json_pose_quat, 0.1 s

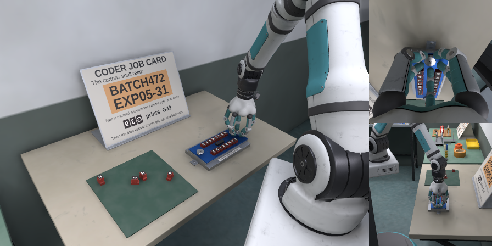R 307 -420 44, 0 0 -100, -29 96 0, 30, tips 0 -23 147, 23 -7 146, 14 19 147, -14 20 147, -22 -7 146. Camera 174 427 604, 33 -77 -55, -90 -43 6
{"arm": {"position": [0.307, -0.420, 0.044], "rotation": [0.001, 0.148, -0.989, -0.002], "gripper": 0.030, "thumb": [0.000, -0.023, 0.147], "index": [0.023, -0.007, 0.146], "middle": [0.014, 0.019, 0.147], "ring": [-0.014, 0.020, 0.147], "little": [-0.022, -0.007, 0.146]}}

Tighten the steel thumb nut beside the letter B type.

{"arm": {"position": [0.308, -0.420, 0.043], "rotation": [0.001, 0.147, -0.989, -0.002], "gripper": 0.009, "thumb": [0.000, -0.017, 0.147], "index": [0.018, -0.006, 0.147], "middle": [0.010, 0.014, 0.147], "ring": [-0.012, 0.016, 0.147], "little": [-0.018, -0.006, 0.147]}}
